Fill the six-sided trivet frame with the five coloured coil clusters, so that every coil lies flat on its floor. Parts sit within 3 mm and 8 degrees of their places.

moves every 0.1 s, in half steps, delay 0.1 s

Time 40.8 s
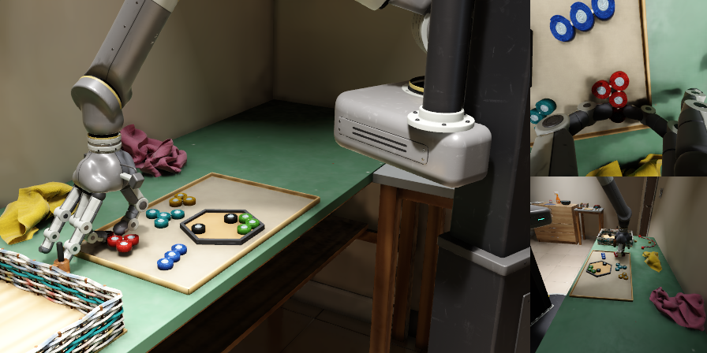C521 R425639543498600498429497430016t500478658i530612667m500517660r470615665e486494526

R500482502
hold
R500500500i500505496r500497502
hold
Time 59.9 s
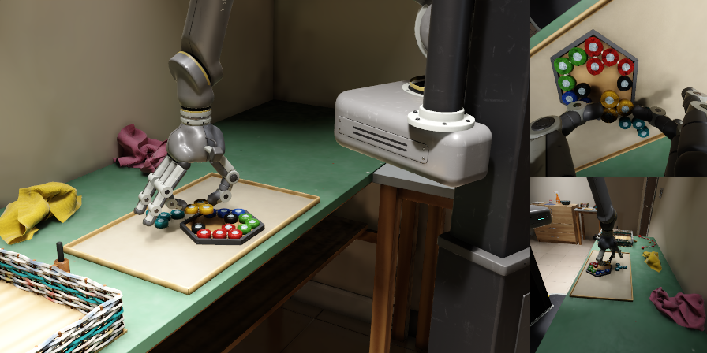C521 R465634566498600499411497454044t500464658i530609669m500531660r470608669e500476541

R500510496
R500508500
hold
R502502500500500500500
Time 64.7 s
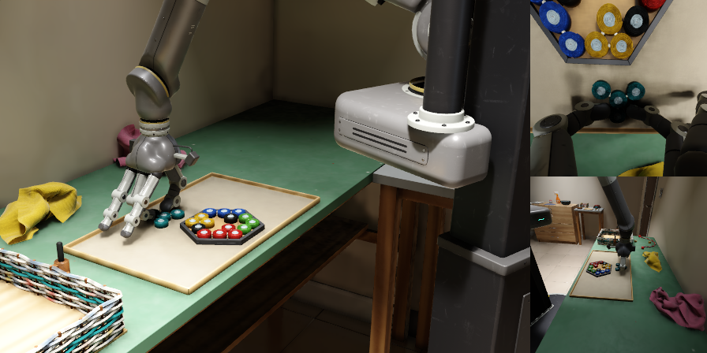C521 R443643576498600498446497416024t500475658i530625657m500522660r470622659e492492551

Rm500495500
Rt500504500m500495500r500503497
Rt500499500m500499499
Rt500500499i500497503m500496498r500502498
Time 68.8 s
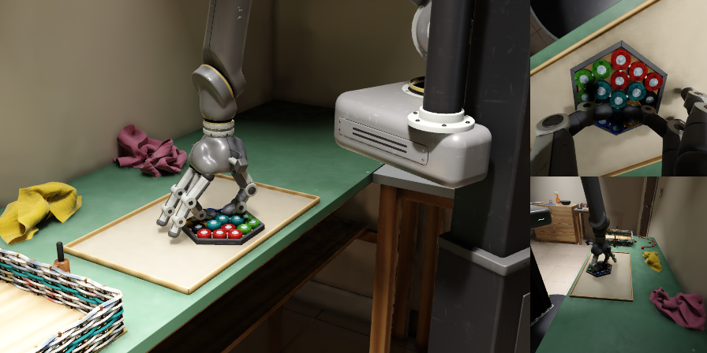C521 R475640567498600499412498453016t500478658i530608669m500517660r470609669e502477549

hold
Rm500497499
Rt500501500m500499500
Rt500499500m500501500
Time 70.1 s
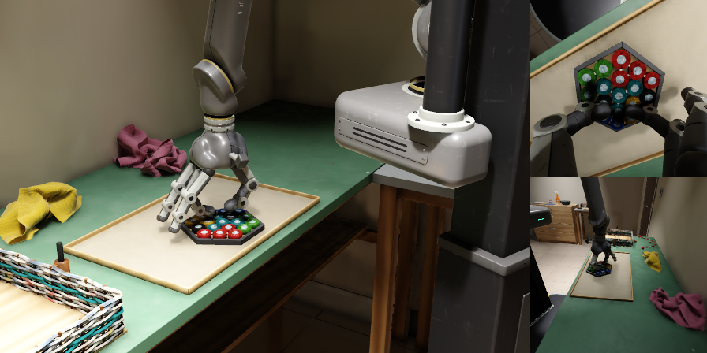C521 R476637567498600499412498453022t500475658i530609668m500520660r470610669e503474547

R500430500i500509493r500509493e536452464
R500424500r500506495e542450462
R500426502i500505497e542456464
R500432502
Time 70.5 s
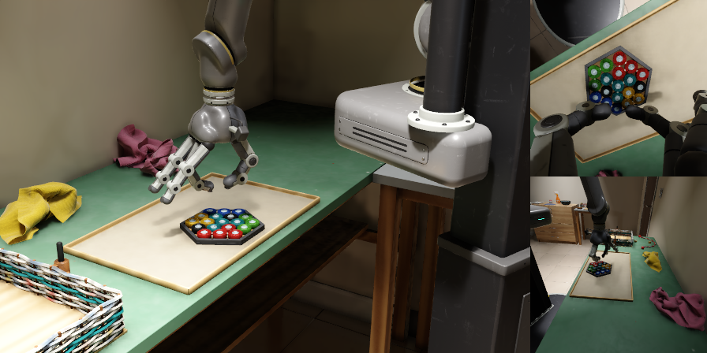C521 R476622566497600499412497453021t500476658i530621659m500521660r470623659e512464540

R500440500i500502499r500501499
R500456500
R500470500
R500484502
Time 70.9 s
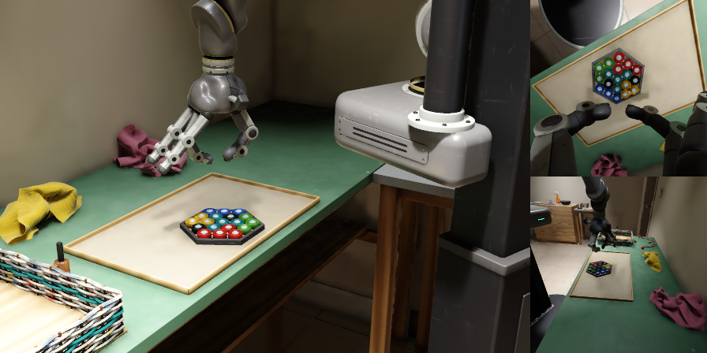C521 R476609566497600499412497453021t500476658i530625657m500521660r470624658e520457534

R500492502i500501499r500502498
hold
Ri500502498
hold
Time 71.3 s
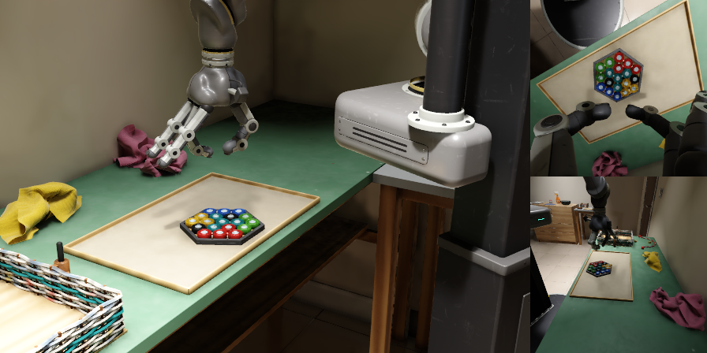C521 R476606567498600499412498453021t500476658i530623659m500521660r470623659e522456534

hold
hold
hold
hold
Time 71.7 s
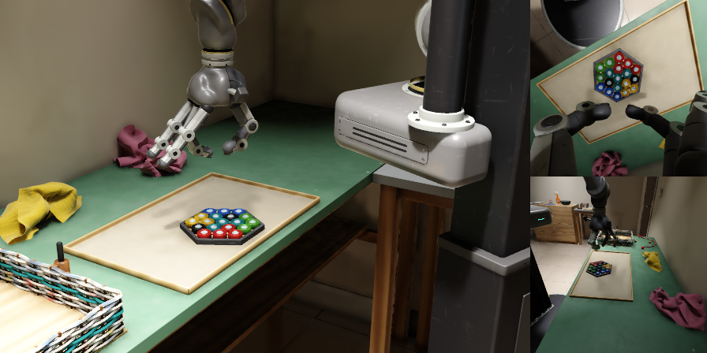C521 R476606567498600499412498453021t500476658i530623659m500521660r470623659e522456534

hold
hold
hold
hold
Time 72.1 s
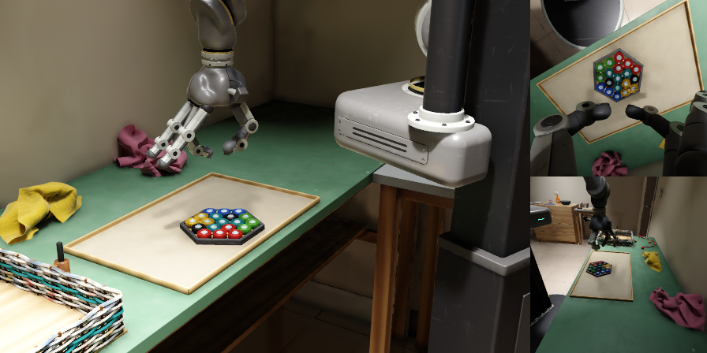C521 R476606567498600499412498453021t500476658i530623659m500521660r470623659e522456534

done
